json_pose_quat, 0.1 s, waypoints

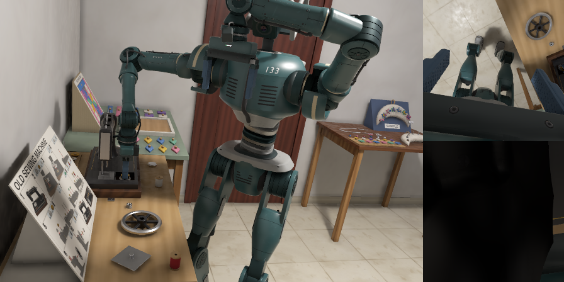R 259 -390 61, 1 0 -100, -76 -65 -1, 31. L 414 44 486, 0 0 -100, 0 -100 0, 110. Base. Camera 1227 407 641, -86 -41 -32, -46 88 13
{"right": {"position": [0.259, -0.390, 0.061], "rotation": [0.003, -0.908, 0.420, -0.005], "gripper": 0.031}, "left": {"position": [0.414, 0.044, 0.486], "rotation": [0.000, 1.000, 0.000, 0.000], "gripper": 0.110}, "base": [0.000, 0.000, 0.000]}

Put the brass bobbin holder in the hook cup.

{"right": {"position": [0.260, -0.390, 0.053], "rotation": [0.003, -0.908, 0.418, -0.005], "gripper": 0.020}, "left": {"position": [0.415, 0.044, 0.485]}}
